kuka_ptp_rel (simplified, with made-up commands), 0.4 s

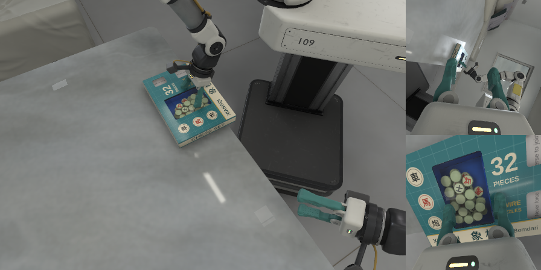R joints 68 75 -7 135 -20 -51 -7, 129 -372 47, 25 -25 -94, -72 -70 0, 72. L joints 23 79 36 88 42 52 -53, 441 -51 204, -16 -94 -31, -5 -31 95, 57. Torso joints 480. Camera 612 -203 696, -47 -13 -87, -26 97 0

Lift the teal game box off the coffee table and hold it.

R: PTP_REL {A1 2.19, A2 1.36, A3 -2.79, A4 0.54, A5 -3.34, A6 -2.17, A7 0.04}
